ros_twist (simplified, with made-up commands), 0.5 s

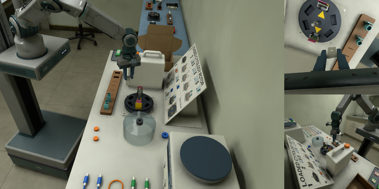R 632 -16 167, 0 0 -100, -80 -60 0, 24. Base. Camera 903 -927 857, -16 75 -65, 97 25 6

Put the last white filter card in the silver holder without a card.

twist: {linear: {x: 0.112, y: 0.015, z: -0.052}, angular: {x: 0.00, y: 0.00, z: -0.73}}
gripper: {position: 0.022}
cmd_vel: {linear: {x: 0.000, y: 0.000}, angular: {z: 0.000}}
